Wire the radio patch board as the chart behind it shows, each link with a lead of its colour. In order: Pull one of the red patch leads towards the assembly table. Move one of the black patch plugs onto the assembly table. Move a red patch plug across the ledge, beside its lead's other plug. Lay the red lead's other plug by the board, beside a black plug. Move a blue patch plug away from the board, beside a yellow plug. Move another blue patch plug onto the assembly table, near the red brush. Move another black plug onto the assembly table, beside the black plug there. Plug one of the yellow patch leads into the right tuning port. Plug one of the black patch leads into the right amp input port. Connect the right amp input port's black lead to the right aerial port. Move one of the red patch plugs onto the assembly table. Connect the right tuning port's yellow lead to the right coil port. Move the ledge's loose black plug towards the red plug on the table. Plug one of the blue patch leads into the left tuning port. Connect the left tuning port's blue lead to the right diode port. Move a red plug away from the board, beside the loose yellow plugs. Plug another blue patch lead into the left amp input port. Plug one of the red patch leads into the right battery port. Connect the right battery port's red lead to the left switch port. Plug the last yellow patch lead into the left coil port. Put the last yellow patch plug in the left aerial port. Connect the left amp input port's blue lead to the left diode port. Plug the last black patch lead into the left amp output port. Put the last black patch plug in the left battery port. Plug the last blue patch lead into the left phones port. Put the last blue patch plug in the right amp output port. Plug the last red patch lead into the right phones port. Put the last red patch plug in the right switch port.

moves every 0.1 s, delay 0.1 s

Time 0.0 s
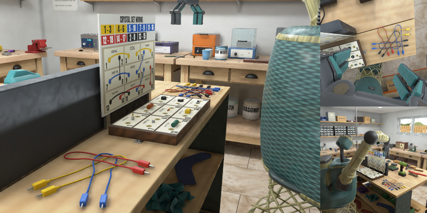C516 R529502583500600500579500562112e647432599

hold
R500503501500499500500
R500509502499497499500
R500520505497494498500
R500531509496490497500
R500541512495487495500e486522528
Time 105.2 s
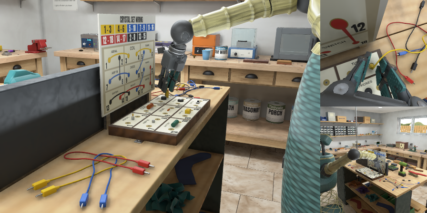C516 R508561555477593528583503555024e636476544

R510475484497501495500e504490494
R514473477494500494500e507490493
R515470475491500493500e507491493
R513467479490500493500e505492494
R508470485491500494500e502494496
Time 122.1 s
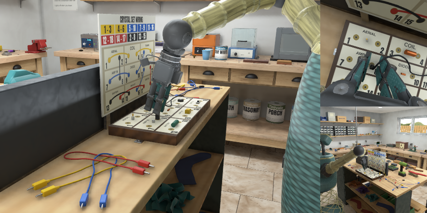C516 R498562483473596509536501593024e610471539

R525471489499500494500e519492498
R526469489498500493500e518492497
R521466491497500493500e516491495
R514468494497500494500e511491495
R507476497498500495500e504493496
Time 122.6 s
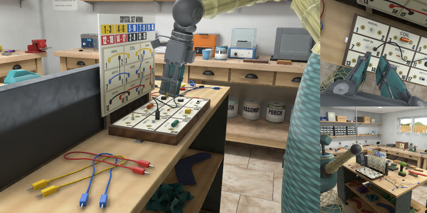C516 R509546478482598507536500593024e619466538

R502485498e500496497
R500494499500500498500
hold
hold
hold
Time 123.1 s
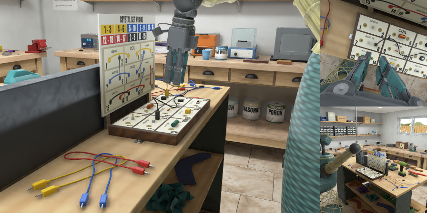C516 R511538477487599505536500593024e621464536

hold
R501500506500497500500
R503501513500495501500
R505502525500491501500
R507502535500487501500e523524517
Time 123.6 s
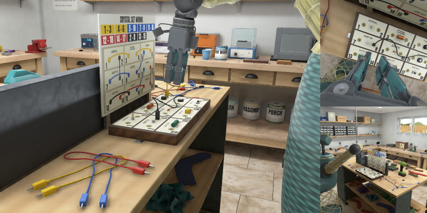C516 R512539483486599504529500596024e625468539

R508503544500483501500e528531521
R509504550500480502500e531534520
R510504553501480502500e532534518
R511504553501480501500e530533515
R510503553501479501500e527531513
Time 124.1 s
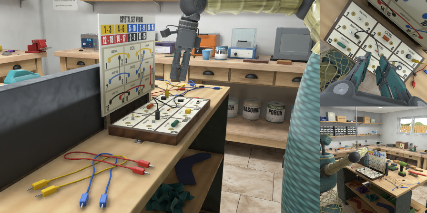C516 R517541507483599499498500600024e638482548

R510504552500479502500
R510504552500480502500
R510504552500480501500
R509503553500479501500e514522506
R509503552500480502500e510522506
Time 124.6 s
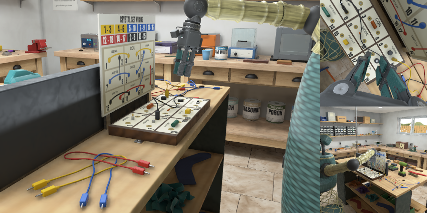C516 R522543539482598490457501590024e652499554

R510504553500480502500
R510505551500479501500
R508510545500479501500
R507517537500479501500
R505526528500480501500
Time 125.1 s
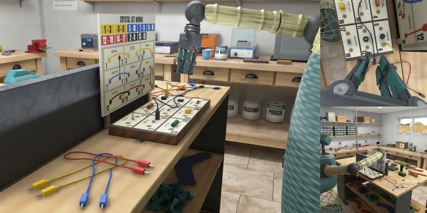C516 R527547563484597483429501570024e654505556

R503533519500480501500e496516505
R502534512500482501500e496517505
R502531507499485501500
R501522504499489501500
R500515501500493500500
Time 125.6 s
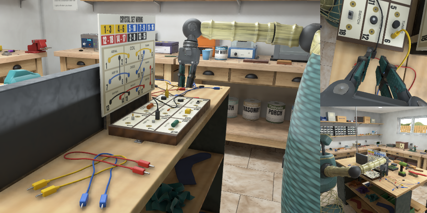C516 R528564572489596476409500542024e652514558

hold
R500501499
hold
hold
R498500496496501502494
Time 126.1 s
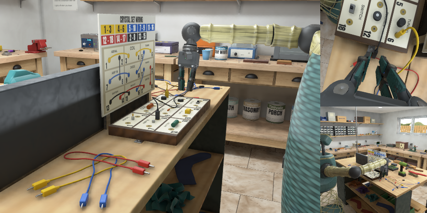C516 R528566572490597476408500540024e651514559

R496501492491502504500
R494503488486503507500
R493505484482504509500
R493508484484504508500
R494510486489503506500
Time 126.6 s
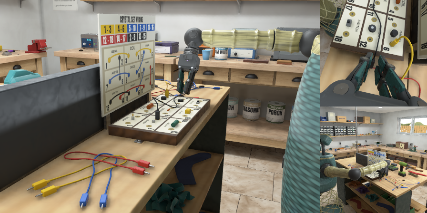C516 R526568566479588456410500544018e654518559

R495509489494501504500
R497506493
R499503497
R499503498500500499491
hold
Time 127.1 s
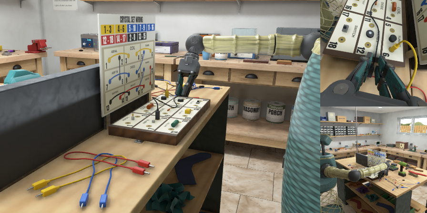C516 R524571563474583450411500545018e655521559

hold
hold
R500503498500500500500
R500503498500500500497
hold
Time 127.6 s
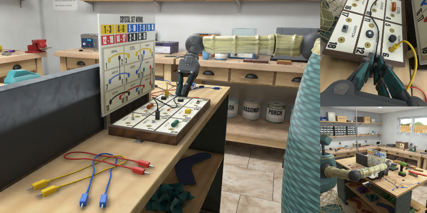C516 R524571563474583450411500546011e655522559

hold
R500498498500500499494
R500491498500499499494
R501477495500495500494e497496500
R504464491500490500500e495494500
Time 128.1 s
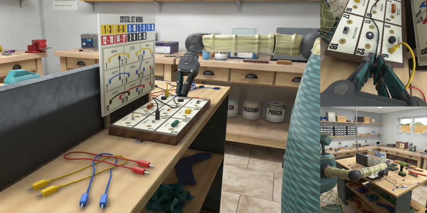C516 R524568562475583449410500544011e655521559

R507457485500485500500
R509456480500480500500
R512462472500478500500
R516474464500477499500
R520486457499477499500
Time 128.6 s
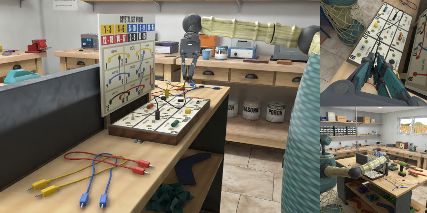C516 R531547549494583445400499510011e651514559

R523495452499477499500
R524499450499477499500e503502500
R524499449499477500500
R523502451499477500500
R522505454499477499500
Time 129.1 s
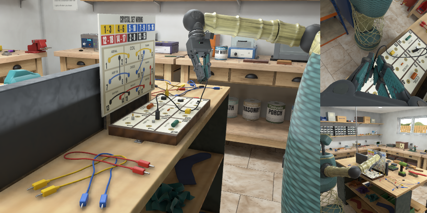C516 R543546524517583447405499468011e653514558

R518516463499477499500
R512529473499477499506
R506539485499480499500e484511505
R502543494500483500500e484514505
R498534500500489501500
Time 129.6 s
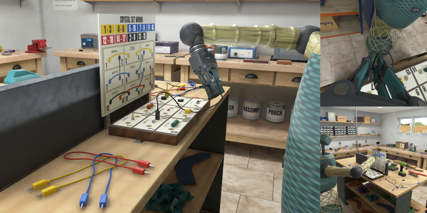C516 R549562512538582457424500435011e646517560

R496521502501494501500
R495508504502497502500
R494499505503499503500
R493493507505500504500
R492491509506501506500
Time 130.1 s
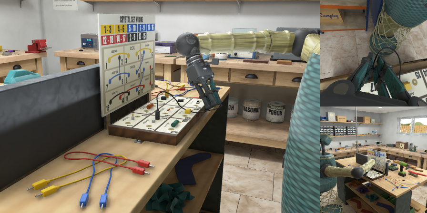C516 R547567514538584461428500430012e643518560

R491492509507500507500
R491493508507500507500
R491495508507500506500
R492495506505500505500
R495493503503500504500
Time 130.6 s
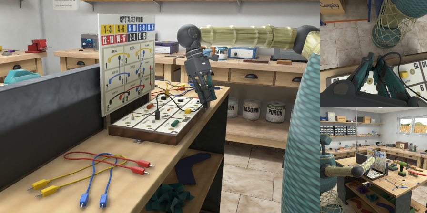C516 R543563518529591471428501430012e644515560

R497488501502501503490
R499478499501505501500e503494498
R498467497501508500500e502492498
R496457496500513500500
R492451494500518500500
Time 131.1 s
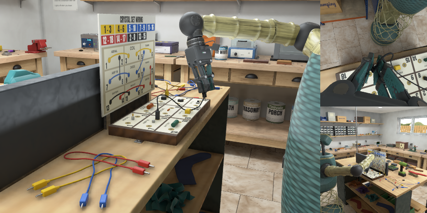C516 R542552518523593471423500437011e645512559

R486455491500521499500
R478464488500521499500
R467479483499521500500e480485497
R459490478500521500500e473487498
R453497475500521500500
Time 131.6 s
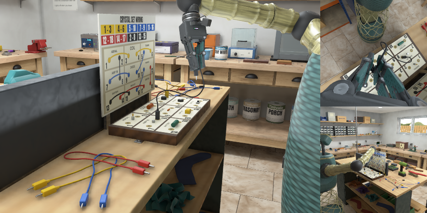C516 R530533512512593464405500470011e641502556

R450500473500522501500
R450501473500522501500
R451500474500522501500e467485493
R450500474500522501500e466486492
R451502474500522501500e466485490
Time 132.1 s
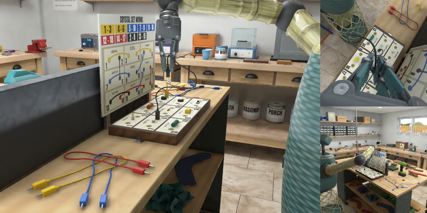C516 R504533498497593463400501510011e623493553

R454504475500522501500e468484488
R459509478500521501500e473486489
R470519484500521501500e483490492
R481529491500522501500e493495496
R490536495500522501500e499499499
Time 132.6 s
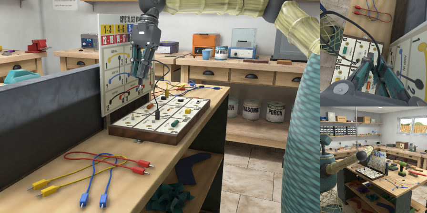C516 R484538487483593467412501548011e607485547

R494538497501520501500e500499500
R496536497501516501500e499500500
R498530498500511500500
R500520499500506500500
R500510500
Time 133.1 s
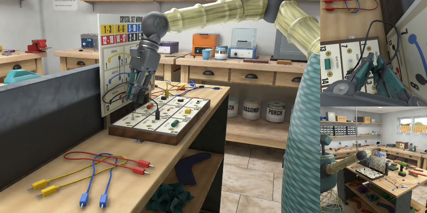C516 R481556485474593473430501571011e606485547

R500504500
hold
hold
hold
R500498499502495498500
R500497500505488496500
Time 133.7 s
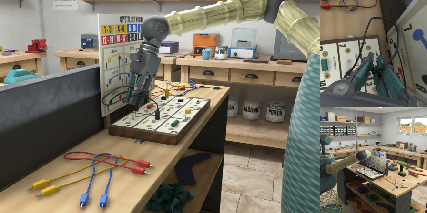C516 R481558485474593474430500571011e605485546

R500495500509481493500
R501495500511476492500e476495491
R501497500510477493500
R501502500509482495500
R501507500505490498500
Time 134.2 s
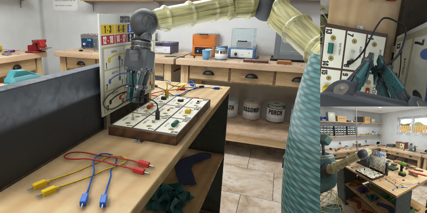C516 R481556485491598482410500545011e596483543

R500509499502496500500
hold
R500502500500500500500
hold
hold
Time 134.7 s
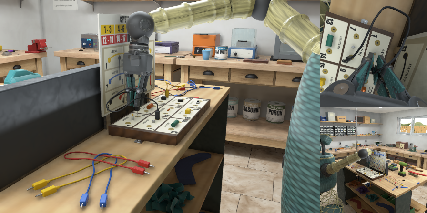C516 R482559486494599486407500536011e594483542

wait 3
R500500499
R500502500
R500503500
R500504500
R500504499
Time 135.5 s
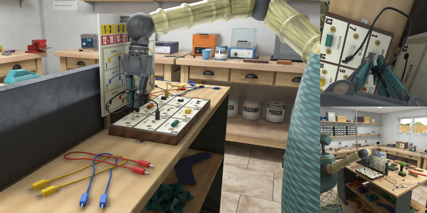C516 R482560486494599486407500536011e593483542

R500503499
hold
hold
R500504500
R500507500
R499509500e497506502
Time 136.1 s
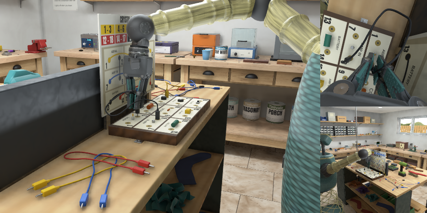C516 R482561486494599486407499536011e593483542

R499510499e497507503
R500512499
R500515499
hold
hold
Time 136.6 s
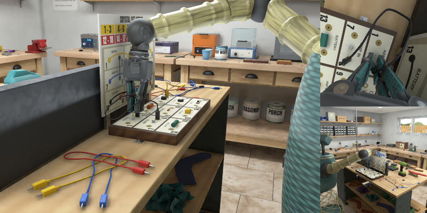C516 R482564485494599487407499536011e592484542

R499505500
R499500500
R499498500
hold
hold
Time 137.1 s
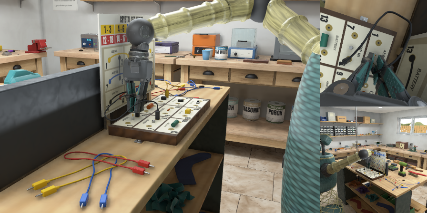C516 R482564485495599486407500536011e592484542

R499498500500500500513
hold
hold
hold
R501498500
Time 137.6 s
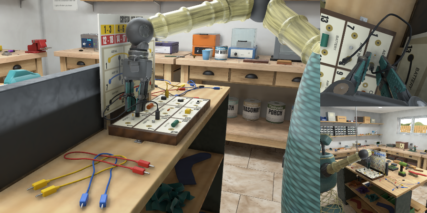C516 R481563486495599486407500536024e592484542

R501494501
R502487505
R504480511e511497502
R507474518e516497503
R510472524e520497504
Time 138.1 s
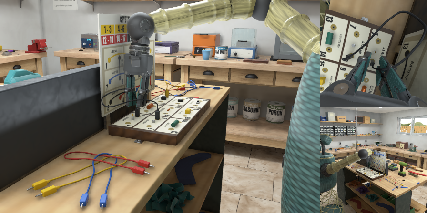C516 R482558488494599486407500536024e595483543

R510469525e520494502
R508467521501500499500e516492500
R506469514e510492498
R503476507
R501485502
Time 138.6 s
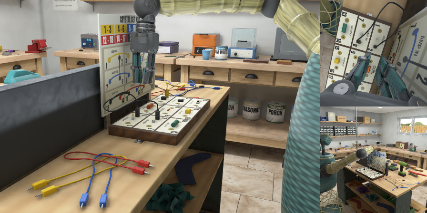C516 R487541500495599487407500536024e605479543

hold
hold
hold
hold
hold
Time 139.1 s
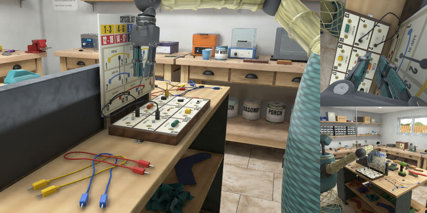C516 R487538500495599487407500536024e605478543

hold
hold
hold
hold
R504496501500501500500
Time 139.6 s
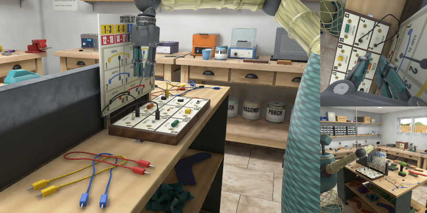C516 R487538500495599487407500536024e605478543

R510492503500503500500
R519486507500505500500
R525483511500507500500
R528484521499509501500e535503507
R527488532499510501500e536509509
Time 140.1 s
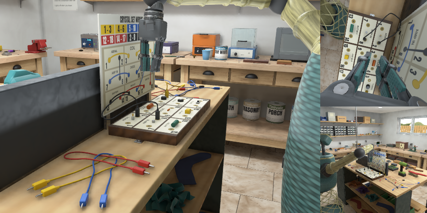C516 R494533503494599487409500542024e613477544

R524494543499510500500e534511509
R521499548499511500500e530512508
R519500550499511500500e528513507
R519501551499511500500e525513506
R518501552500510500500e523513506
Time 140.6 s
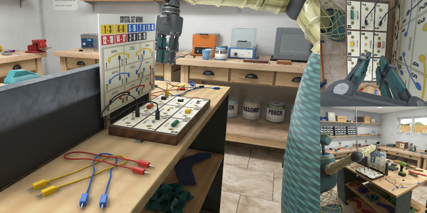C516 R507530526490599486419500559024e631483549

R518501552500510500500
R518502551500511500500
R518502550500511501500
R518502551500511501500e517513504
R518503551500511501500e515513504
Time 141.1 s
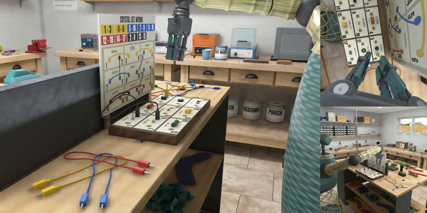C516 R516531554486598487433501574024e643489551

R518508549500511500500e513512503
R517513547501510500500e512512503
R516520546501510501500e511514504
R516524545500511501500e510515504
R516527544500511501500e509515504
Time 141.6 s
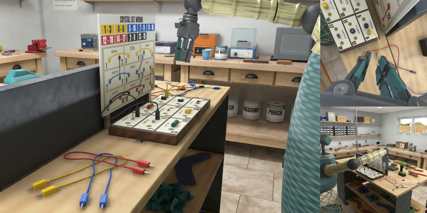C516 R525537581482598489449500586024e650496553

R515527544500511501500e507514504
R514528543501511501500e505514504
R512528542501511501500e501513504
R505529538500511501500
R498528534500511501500
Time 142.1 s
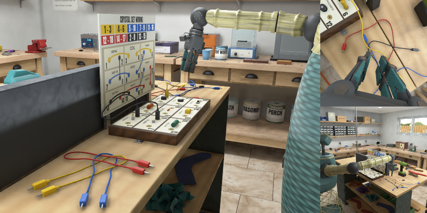C516 R533552605479597492467501594024e653504556

R491526527501509500500
R487522520501508500500
R487516512501506501500
R491509507501504501500
R495503502
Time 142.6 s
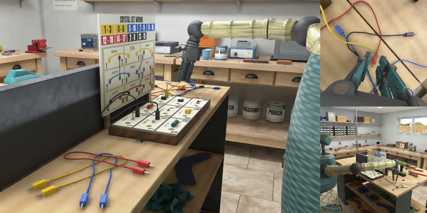C516 R529566619477597495483501599024e644507558

R498500500
hold
hold
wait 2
R499498498
hold
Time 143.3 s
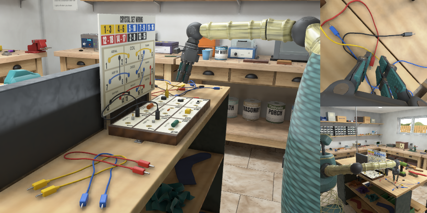C516 R528566620476597496484500599024e644507558

hold
hold
R499503499
R498508499500499500500
R496515499e497508503
R495519499
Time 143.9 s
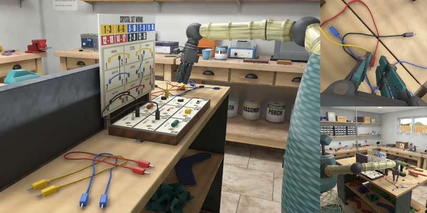C516 R528568619476597496483500599024e643508558

R496516499
R497510499
R498504499
hold
hold
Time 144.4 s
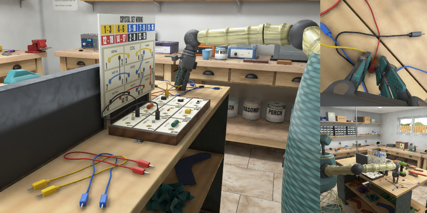C516 R526575619476597496483500599024e642510559

R500499499500500500476
hold
hold
hold
hold
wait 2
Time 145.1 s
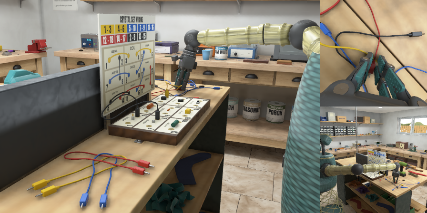C516 R526575619476597496483500599011e642510559

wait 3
R500496500500499500500
R499492500500498500500
R498487500500496500500
R496484502501492500500
R494485504501487500500
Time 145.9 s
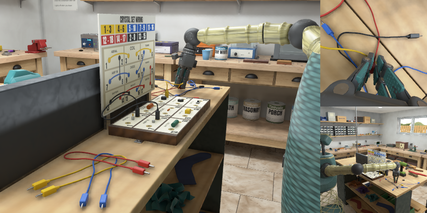C516 R526572620476597495480500598011e641509559

R492488507500482500500
R489492509500478500500e472505503
R487495511500475500500
R487498511500473500500
R487498511500472500500
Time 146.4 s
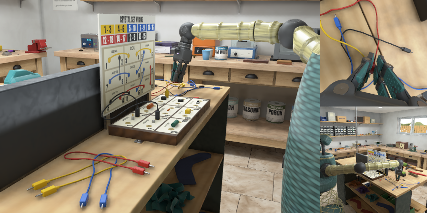C516 R521566624479597487448500585011e629510559

R487501510501472500500
R487505510501473500500
R487509509501474500500
R488511508501477499500
R491512505501482499500
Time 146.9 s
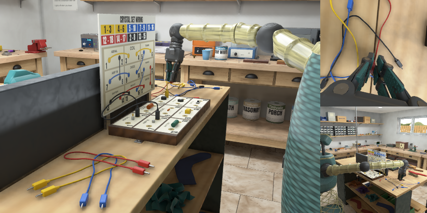C516 R514568630488597478413500549011e607514558

R494512503500487500500
R497509502500493500500
R499506501501497500500
R499502499
hold
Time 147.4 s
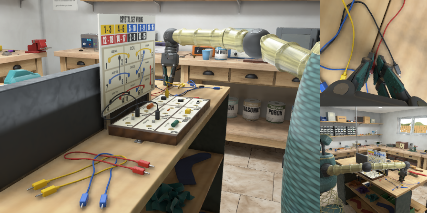C516 R511574632493597477404500530011e596519556

hold
hold
hold
hold
R500499499500500500513
hold
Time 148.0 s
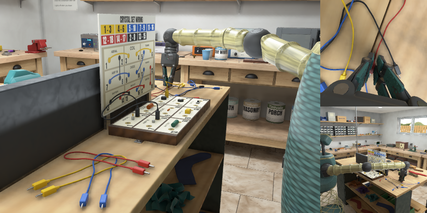C516 R511574632493597477404500529011e597519556

hold
hold
R500497500
R500493501
R501488502
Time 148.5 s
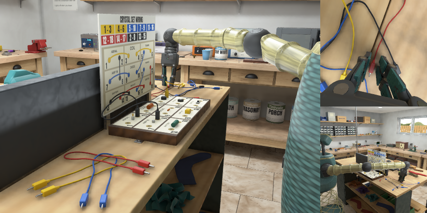C516 R511573632493597477404500529024e596518556

R501482502
R501481503e493499498
R501485502
R501492502
hold
